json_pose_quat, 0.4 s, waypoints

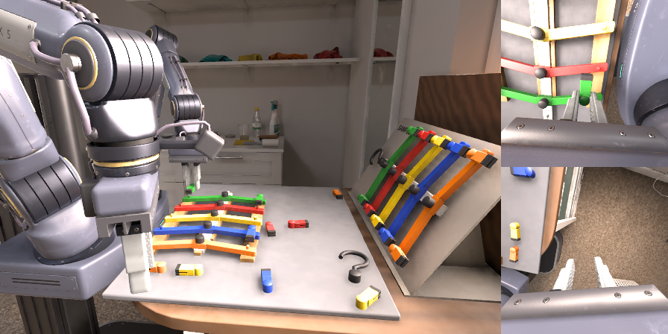R 381 -428 985, 0 0 -100, 34 -94 0, 34. L 272 88 904, 1 0 -100, -100 1 -1, 17. Base. Camera 544 -708 1190, -12 95 -27, 99 12 -2
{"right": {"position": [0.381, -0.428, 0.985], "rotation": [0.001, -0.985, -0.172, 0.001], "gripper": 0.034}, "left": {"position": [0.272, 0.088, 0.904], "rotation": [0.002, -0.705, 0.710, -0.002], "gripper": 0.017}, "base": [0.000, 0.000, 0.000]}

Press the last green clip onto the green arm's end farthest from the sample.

{"right": {"rotation": [0.002, -0.985, -0.175, -0.002]}, "left": {"position": [0.249, 0.112, 0.888], "rotation": [-0.001, -0.706, 0.708, -0.001], "gripper": 0.000}, "base": [0.000, 0.000, 0.001]}
